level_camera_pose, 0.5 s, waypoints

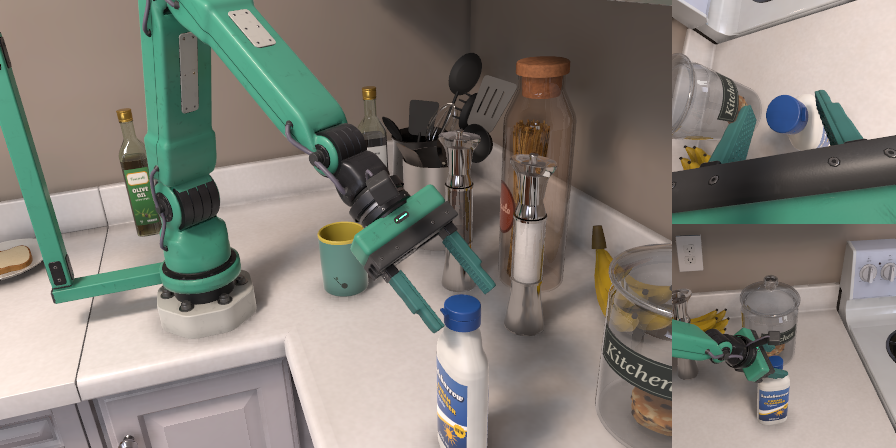R 104 359 561, 55 65 -53, -82 31 -47, 64. Camera 578, -3 42 91, 100 8 0
R526590390555565447418531453064

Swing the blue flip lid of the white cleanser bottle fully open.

R526590390554565447418530452034
